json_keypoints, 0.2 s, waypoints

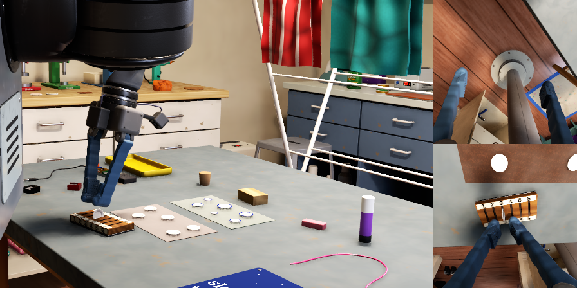R 618 -215 52, -17 22 -96, -80 -60 0, 15. L 416 -9 247, 0 0 -100, -40 -92 0, 124. Camera -488 -227 352, 97 -17 -18, -17 -99 4
{"right": {"points": [637.8, -241.4, 167.5, 631.8, -204.9, 52.0, 603.8, -225.9, 52.1]}, "left": {"points": [415.7, -9.4, 366.6, 386.9, -75.4, 246.7, 444.6, 56.5, 246.6]}}

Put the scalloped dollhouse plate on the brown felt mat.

{"right": {"points": [636.4, -241.6, 154.5, 628.5, -206.1, 39.2, 605.4, -223.5, 39.1]}}
